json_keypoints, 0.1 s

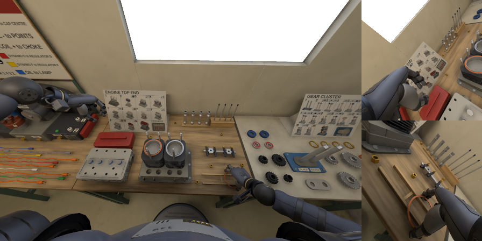R 323 -279 14, 4 -6 -100, 94 34 2, 88, tips 15 -5 124, 24 99 125, 6 98 125, -10 41 62, -22 40 56. L 469 372 353, 0 0 -100, -91 42 0, 24, tips 15 -27 124, 24 -67 125, 6 -67 125, -10 -40 66, -22 -39 59. Base. Head 2 49. Camera 128 3 739, 65 2 -76, 3 -100 0
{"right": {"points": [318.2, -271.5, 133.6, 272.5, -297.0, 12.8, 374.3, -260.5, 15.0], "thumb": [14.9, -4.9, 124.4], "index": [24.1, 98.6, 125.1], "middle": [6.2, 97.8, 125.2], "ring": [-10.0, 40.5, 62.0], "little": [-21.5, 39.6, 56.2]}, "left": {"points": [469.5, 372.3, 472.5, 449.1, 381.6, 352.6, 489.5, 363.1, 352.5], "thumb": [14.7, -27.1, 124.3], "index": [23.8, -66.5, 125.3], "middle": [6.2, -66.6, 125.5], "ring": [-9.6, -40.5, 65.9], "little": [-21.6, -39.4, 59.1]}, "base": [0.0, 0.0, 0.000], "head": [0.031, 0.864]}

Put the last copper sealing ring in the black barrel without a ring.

{"right": {"points": [318.1, -271.5, 135.5, 279.7, -294.4, 14.8, 367.3, -263.0, 16.9], "thumb": [15.6, -0.3, 125.1], "index": [23.9, 96.0, 125.6], "middle": [6.2, 97.0, 125.2], "ring": [-9.9, 40.6, 62.1], "little": [-21.3, 40.3, 56.0]}, "left": {"thumb": [14.9, -27.5, 124.4], "index": [23.8, -66.8, 125.5], "middle": [6.2, -65.9, 125.5], "ring": [-9.6, -40.6, 65.9], "little": [-21.4, -39.4, 59.1]}}
